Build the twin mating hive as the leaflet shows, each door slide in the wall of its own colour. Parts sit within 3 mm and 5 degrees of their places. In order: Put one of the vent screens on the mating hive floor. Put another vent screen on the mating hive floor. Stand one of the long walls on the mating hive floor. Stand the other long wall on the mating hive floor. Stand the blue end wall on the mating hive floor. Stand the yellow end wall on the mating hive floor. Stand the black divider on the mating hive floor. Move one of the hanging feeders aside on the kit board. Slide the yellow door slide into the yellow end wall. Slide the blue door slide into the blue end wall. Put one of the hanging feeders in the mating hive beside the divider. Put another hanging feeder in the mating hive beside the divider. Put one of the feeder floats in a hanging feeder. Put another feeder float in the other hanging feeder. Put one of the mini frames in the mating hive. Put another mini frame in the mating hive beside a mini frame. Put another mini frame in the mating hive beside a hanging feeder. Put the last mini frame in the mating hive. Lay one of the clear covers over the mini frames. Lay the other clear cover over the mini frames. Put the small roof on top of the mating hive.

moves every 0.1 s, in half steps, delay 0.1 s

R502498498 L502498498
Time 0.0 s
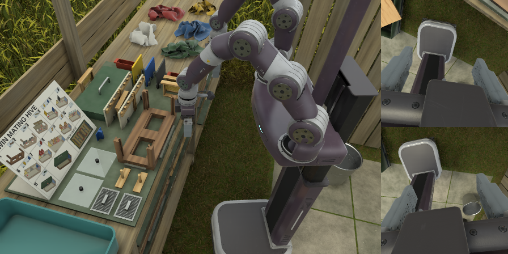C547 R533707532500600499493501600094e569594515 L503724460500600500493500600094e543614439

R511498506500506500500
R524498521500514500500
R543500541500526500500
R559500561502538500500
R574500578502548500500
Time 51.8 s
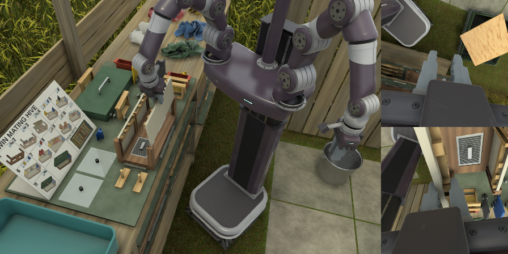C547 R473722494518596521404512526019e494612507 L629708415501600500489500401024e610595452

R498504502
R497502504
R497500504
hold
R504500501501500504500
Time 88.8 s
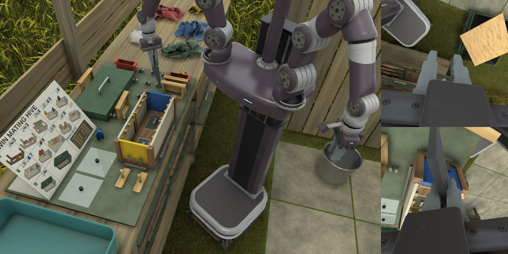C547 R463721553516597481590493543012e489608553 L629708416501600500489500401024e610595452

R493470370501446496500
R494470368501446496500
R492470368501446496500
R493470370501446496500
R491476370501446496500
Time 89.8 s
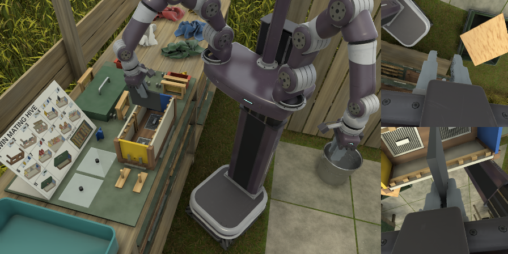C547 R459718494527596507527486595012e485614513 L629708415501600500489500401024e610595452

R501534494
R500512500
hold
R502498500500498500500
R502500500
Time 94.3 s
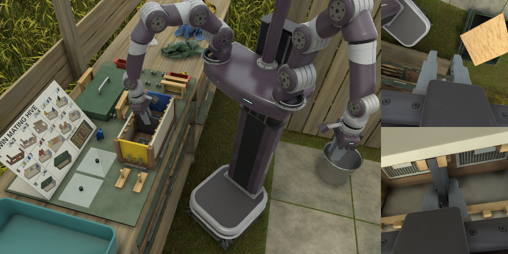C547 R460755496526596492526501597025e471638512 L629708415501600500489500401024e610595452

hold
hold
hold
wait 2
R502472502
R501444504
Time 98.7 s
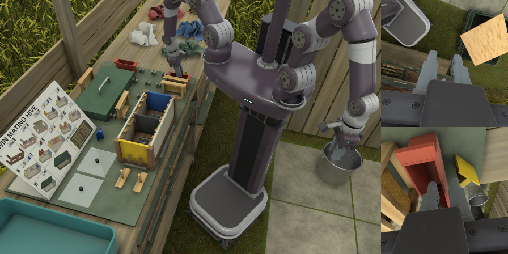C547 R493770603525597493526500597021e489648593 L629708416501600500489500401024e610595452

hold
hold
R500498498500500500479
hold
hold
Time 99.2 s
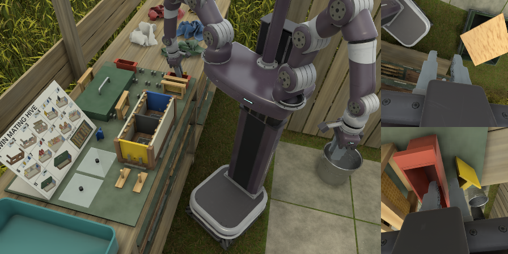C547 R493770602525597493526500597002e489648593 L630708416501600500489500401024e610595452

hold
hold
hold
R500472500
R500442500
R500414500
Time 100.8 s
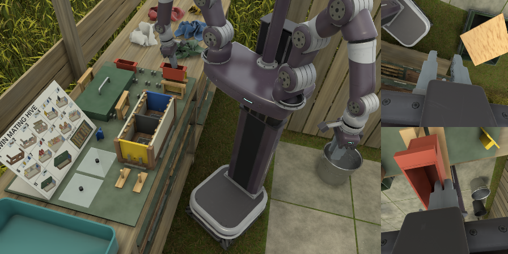C547 R485742577525597495526499597002e487621569 L630708416501600500489500401024e610595452

R470544396
R476576424
R485596452
R493592476
R498568491
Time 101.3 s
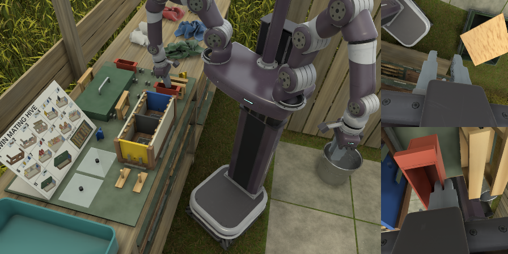C547 R479760559526596494526500597002e473637560 L629708415501600500489500401024e610595452

R500536498
R502512498
hold
hold
hold
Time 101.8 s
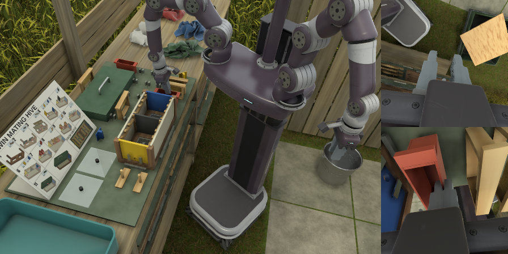C547 R479765559525597493526500597002e471641561 L630708415501600500489500401024e610595452

hold
R500514500
R502526498
R502526498
R500518498
R502510498
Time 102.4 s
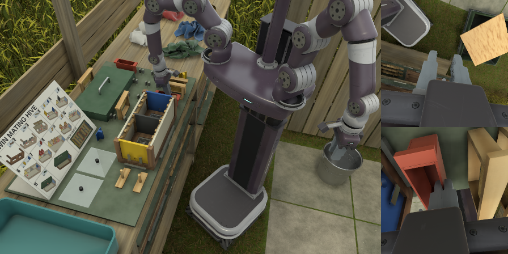C547 R479770559525597493526500597002e469646561 L629708415501600500489500401024e610595452

R502504500500500500516
R500500500
hold
hold
hold
hold
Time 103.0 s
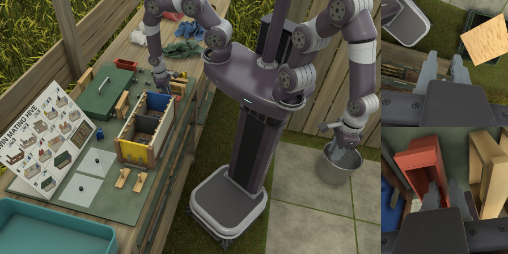C547 R479770559525597493526500597018e469647561 L629708415501600500489500401024e610595452

hold
hold
R502498500
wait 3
R502476500
R502454502
R500440512502504502500
R497438526501508504500
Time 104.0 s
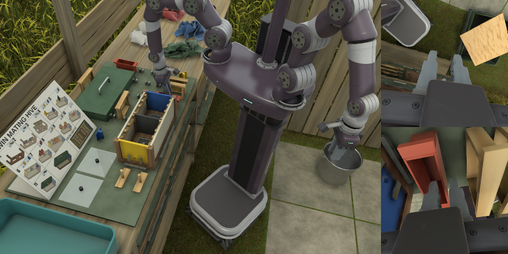C547 R479763560524597494527500596018e472639561 L629708415501600500489500401024e610595452

R489446555503514507500
R484458582502522509518
R477468604506528511500
R475472615507530514500
R476474620509530514500
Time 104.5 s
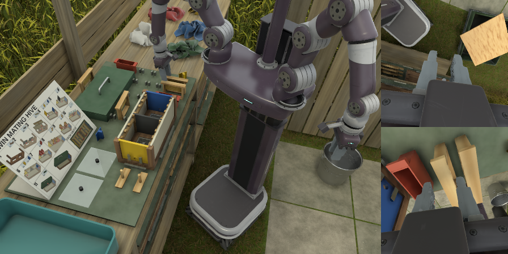C547 R474752581513599493545500589036e483630574 L629708416501600500489500401024e610595452

R477474618509532514500
R478476612510530512500
R480478602510528510500
R483482586509522508500
R487486565507516507500
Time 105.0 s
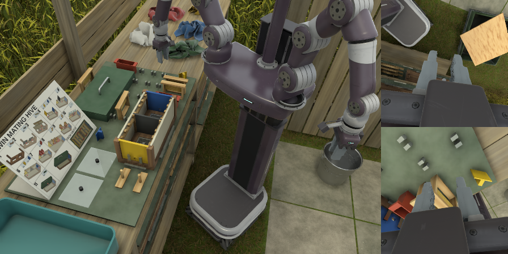C547 R469746608502600498566501575036e490629585 L630708416501600500489500401024e610595452

R493490535505510505500
R500496512
hold
hold
hold
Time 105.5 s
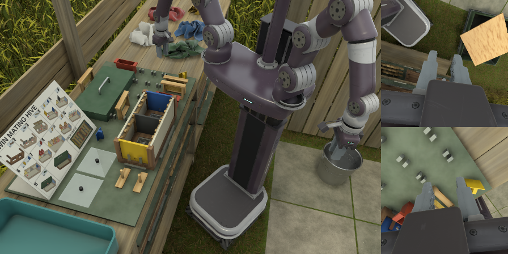C547 R468745613499600500569501572036e491629587 L629708416501600500489500401024e610595452

hold
R498500498
R499500496
hold
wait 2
B502502496
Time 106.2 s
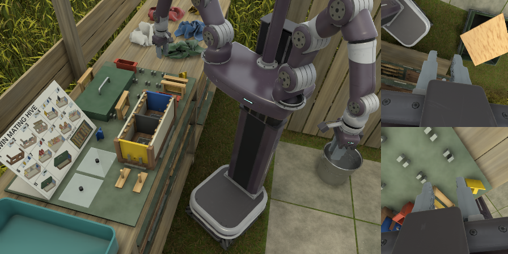C547 R468745613499600500569500572036e491629587 L629708416501600500489500401024e610595452

B509509483
B520517466
B529525450
B536531438
B539533434
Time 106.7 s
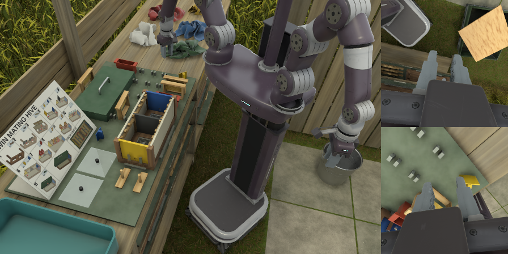C547 R478745613499600500577501564036e500629583 L617707399501600500478500402024e600595433

R498498498 B540533433
B536530439
B529525449
B520517465
B510509482
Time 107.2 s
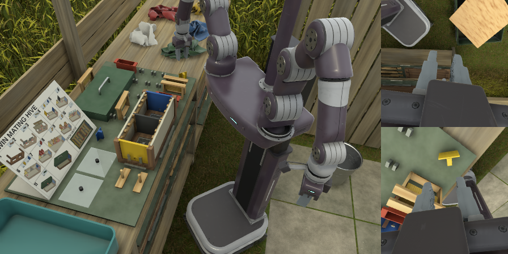C547 R497745607499600501589500546036e512629575 L587708368501600500458501409024e580595409

hold
hold
hold
hold
hold
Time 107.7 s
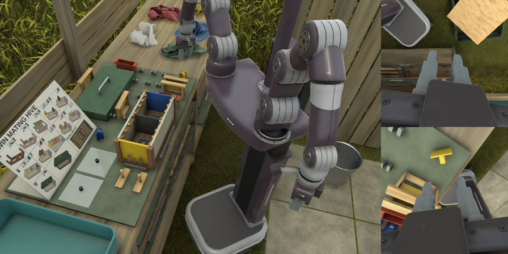C547 R499745608499600500590501545036e512629575 L585707368501600500456500410024e579595408

hold
hold
hold
hold
R500502500 L500502500
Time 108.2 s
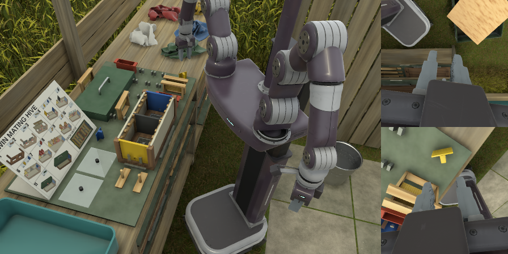C547 R499745607499600500590500545036e512629575 L585708367501600500456500410024e579595408

R500512498e500514500 L500514498e500514500
R498530498e500532500 L498532498e500532500
R500544498e500544500 L498546498e500544498
R500550498e499550504 L500552498e501546494
R500550498e500548502 L500550498e501546494
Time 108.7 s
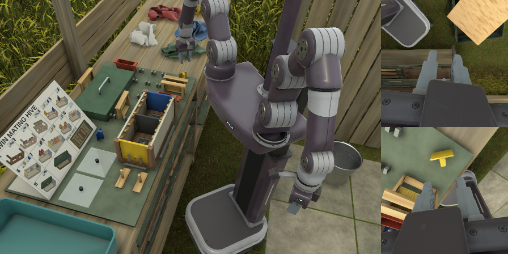C547 R499753607499600500590500545036e512638575 L585715367501600500456500410024e579603407

R500544498e500546500 L500546498e500544498
R500532500e501536496 L500534498e498540508
R500516500e501522494 L500518498e498526512
hold
hold
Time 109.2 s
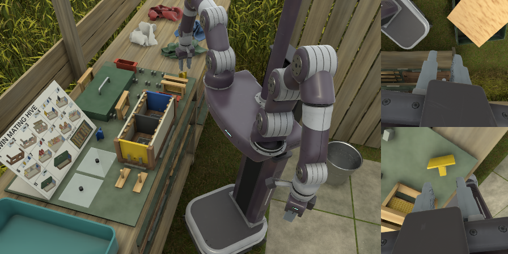C547 R499761608499600501590500545036e512645575 L585724367501600500456500410024e579611408

hold
hold
R497512495
R497524495
R496530497500498500500
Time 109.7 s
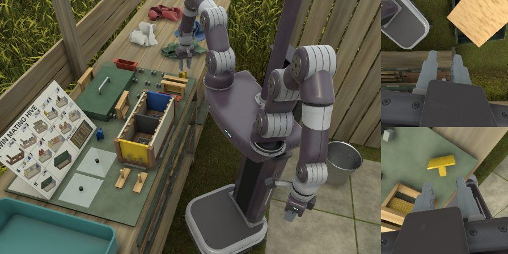C547 R499763607499600500590500545036e511647576 L585724367501600500456500410024e579611408

R498526500
R498514498
hold
R500498498 L500500498
hold
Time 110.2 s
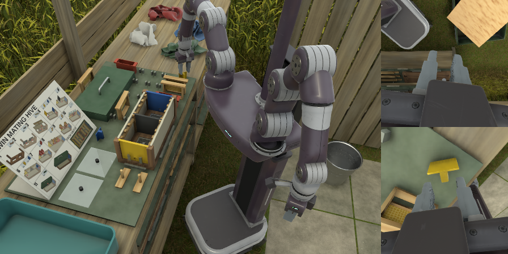C547 R498767607499600500589500545036e511650577 L585724367501600500456500410024e579611408

R500502498
R500516500
R500530500500502500500
R498532500
R498526498
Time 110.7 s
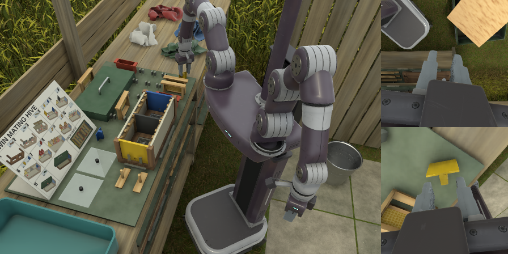C547 R498772607499600500589500545036e510654579 L585724367501600500456500410024e579611408

hold
R500502498
hold
R500500498500500500464
hold
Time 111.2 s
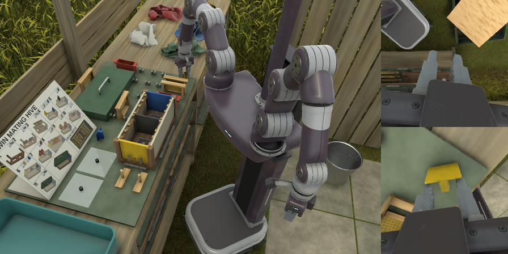C547 R498774607499600500590500545025e510656579 L585724367501600500456500410024e579611408

R500498500
hold
hold
hold
R500474498
R498444498
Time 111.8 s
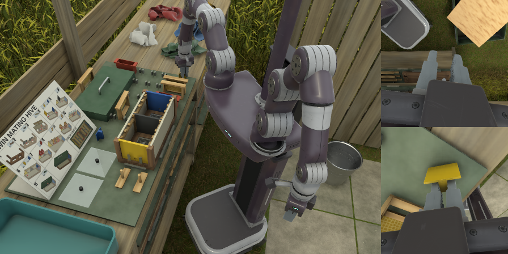C547 R498773607499600500590500545011e510654579 L585724367501600500456500410024e579611408

R499412496
R496392487500502500500
R490382467498504500500
R482386445498506500500
R473404419498510498500
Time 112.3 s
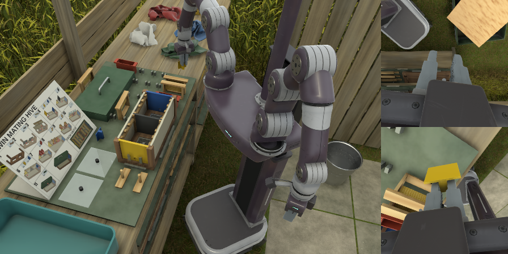C547 R496746601499600501591501542011e513633565 L585724367501600500456500410024e579611408

R467428400498514498500
R462452384498514500500
R459470378498516500500
R458482373498516500500
R458486373498516500500
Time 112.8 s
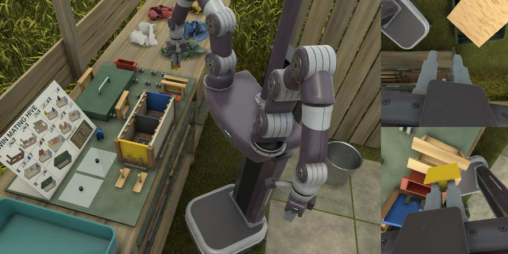C547 R487734572501600502596499530011e511620543 L585724367501600500456500410024e579611408

R456486371498516500500
R458486371498516500500
R458486371498516500500
R458486373496518499500
R458486373496518499500
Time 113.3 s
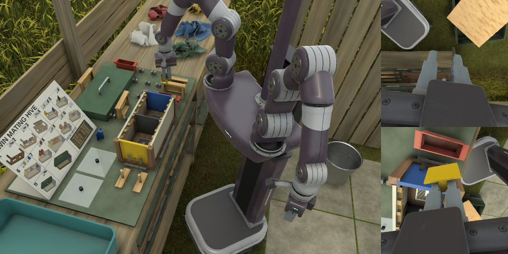C547 R476731539503600503599497515011e510616526 L585724367501600500456500410024e579611408

R458486373498516500500
R458486371498516502500
R458486373496516501500
R458486373496516499500
R456486373498518500500
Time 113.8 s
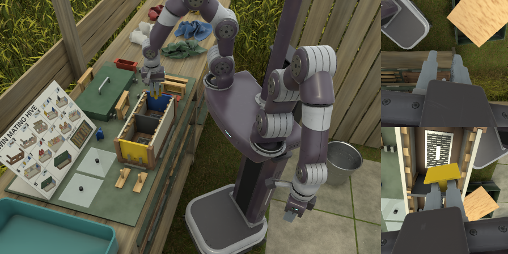C547 R466727507503600502600497500011e506617512 L585724367501600500456500410024e579611408

R458486375498516500500
R460486374496516499500
R458486371496516499500
R458490375498516500500
R458502375498516500500
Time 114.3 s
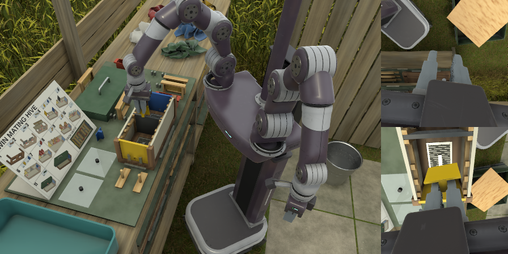C547 R454723474505600502599495485011e497622497 L585724367501600500456500410024e579611408

R461520380498516500500
R466552393498514500500
R472582415498512500500
R482604447
R491608474498504502500
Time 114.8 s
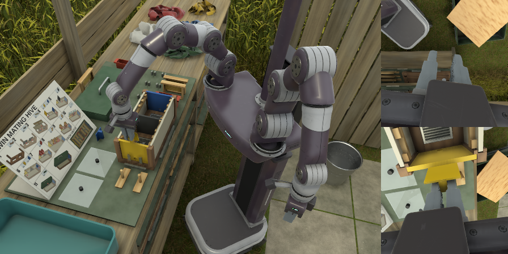C547 R446738450507600502597494475011e486639480 L585724366501600500456500410024e579611408

R500592492
R502568498
R502536502
hold
hold
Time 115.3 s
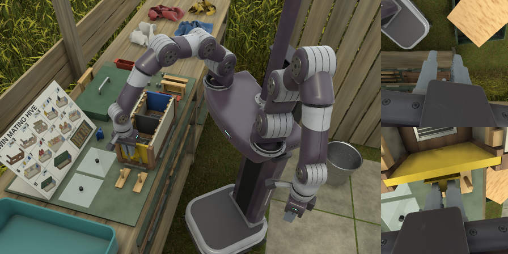C547 R446753448506600501596494474011e482648477 L585724367501600500456500410024e579611408

hold
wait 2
R501498504
R503498507
hold
hold
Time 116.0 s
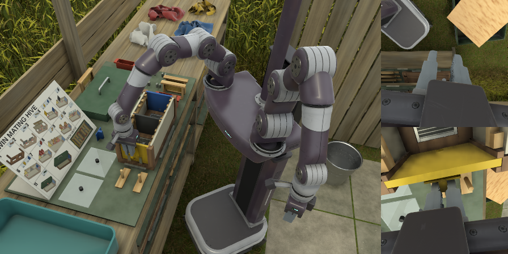C547 R446753449506600501596494474011e482648477 L585724367501600500456500410024e579611408

hold
R503504507498500500500
R504510513498500502500
R504512513
R504508511
R504508509
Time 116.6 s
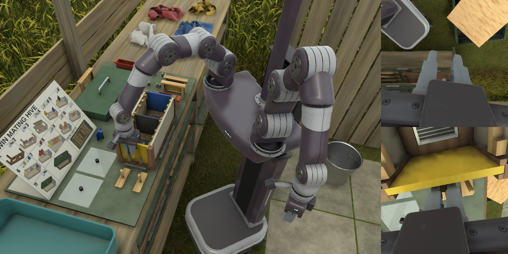C547 R446756451506600500596495474011e481649478 L585724367501600500456500410024e579611408

R501508504
R499506506
R497504505
R499504506500500502500
R501506504499500504500
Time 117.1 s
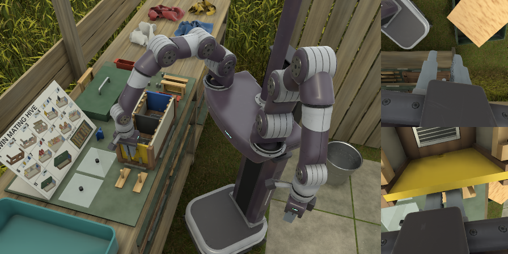C547 R446757451506600500596495474011e481650478 L585724366501600500456500410024e579611408

R504510503499500506500
R504514503499500506500
R504514501499500506500
R504516501
R502510502
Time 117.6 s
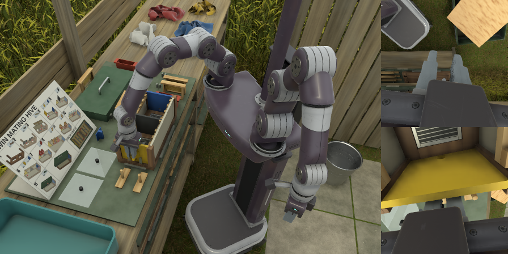C547 R446761451501600499597499474011e481651477 L585724367501600500456500410024e579611408

hold
hold
hold
R502510502
R502522500
R502524500
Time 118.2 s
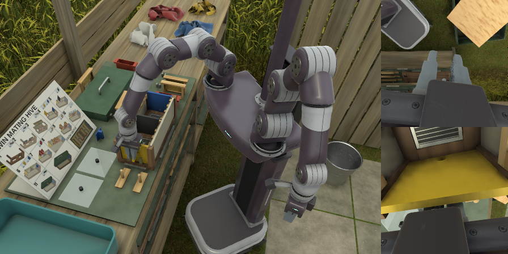C547 R446763451501600499597499474011e480653476 L585724367501600500456500410024e579611408

R502518502
hold
R502502502
hold
hold
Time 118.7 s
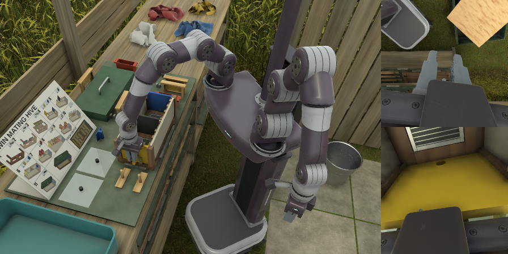C547 R446767451500600499597499474011e480655476 L585724367501600500456500410024e579611408

R500500502500500500510
R500500502500500500508
hold
hold
hold
hold
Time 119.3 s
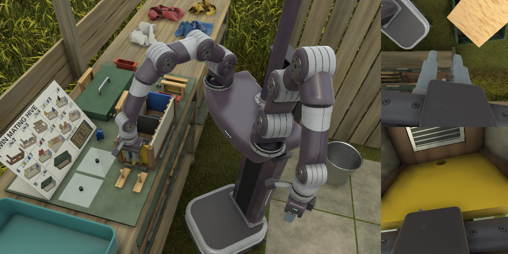C547 R446767451500600499597499474019e480655476 L585724367501600500456500410024e579611408

R502472502
R500446502
R499416504500498500500
R496396507500494500517
R488390518502486498500
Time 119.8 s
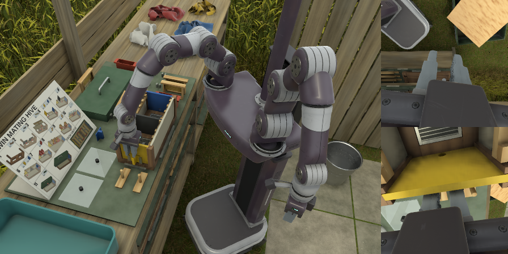C547 R446751451500600498597500476030e484644479 L585724367501600500456500410024e579611408

R476400530502474498500
R463428544502458498500
R450460557504446499500
R437496569506436499500
R430518574506428501500
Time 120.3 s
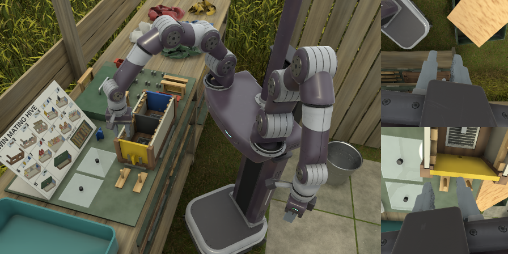C547 R435736463500600501599499515036e482638488 L585724367501600500456500410024e579611408

R430530576505424503500
R432532576504424503500
R429532578504424503500
R427536577503422505500
R430546574503424507500
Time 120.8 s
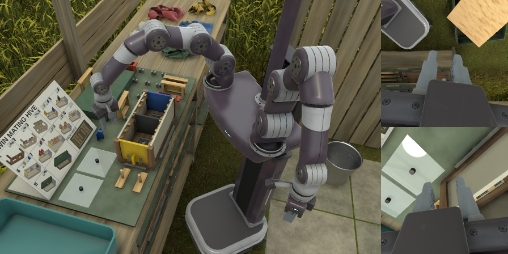C547 R416745482497600503566500575036e471648496 L585724367501600500456500410024e579611408

R436556567503430507500
R448570555503444505500
R464580540503460505500
R482572521501478504500
R492558511500490502500
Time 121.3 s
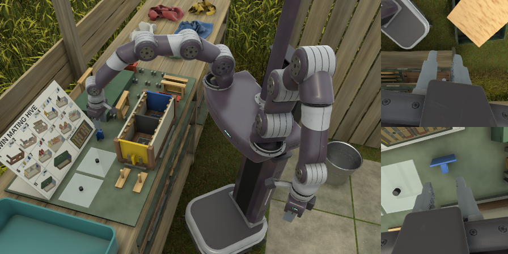C547 R404762494492600502527500596036e462664503 L584724367501600500456500410024e579611408

R499532504
R502512500500500502500
hold
R502498500
hold
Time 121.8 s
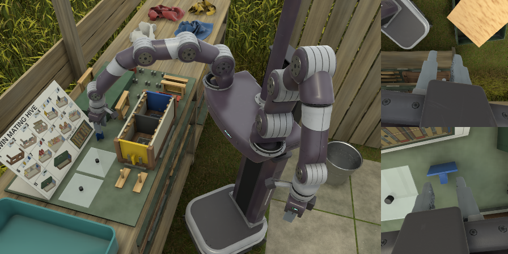C547 R403767494492600502526501597036e461667503 L585724367501600500456500410024e579611408

hold
hold
R502498498
hold
R502498500
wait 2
R502516500
R502530500502498500500
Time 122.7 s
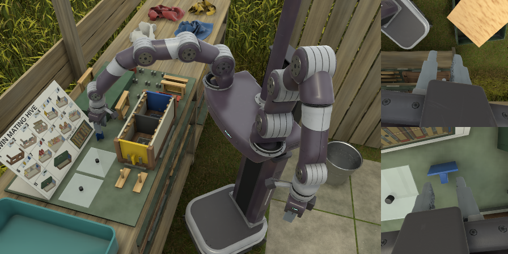C547 R403767494491600502526501597036e461668503 L585724367501600500456500410024e579611408

R502534500
R502526502
R502514502500500502500
hold
hold
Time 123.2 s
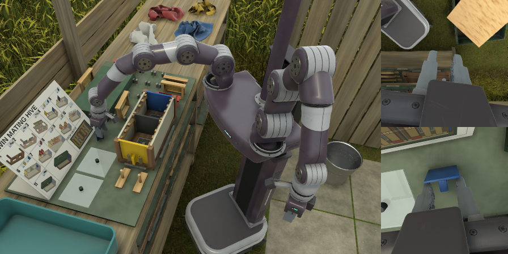C547 R403774494491600502525500597036e460673502 L584724367501600500456500410024e579611408

hold
R502498500500500500464
hold
hold
hold
